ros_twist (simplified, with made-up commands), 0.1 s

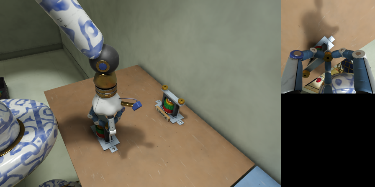R 369 -112 952, -1 -1 -100, -96 -28 1, 21, tips 0 -19 132, 16 9 132, -16 9 132. Base. Camera 216 -487 1430, 45 63 -64, 84 -54 6

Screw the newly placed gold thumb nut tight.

twist: {linear: {x: 0.004, y: -0.001, z: 0.004}, angular: {x: -0.03, y: 0.04, z: 0.74}}
gripper: {position: 0.023}
thumb: {thumb_x: 0.000, thumb_y: 0.000, thumb_z: 0.000}
index: {index_x: 0.011, index_y: 0.012, index_z: 0.011}
middle: {middle_x: 0.000, middle_y: 0.000, middle_z: 0.000}
cmd_vel: {linear: {x: 0.000, y: 0.000}, angular: {z: 0.00}}
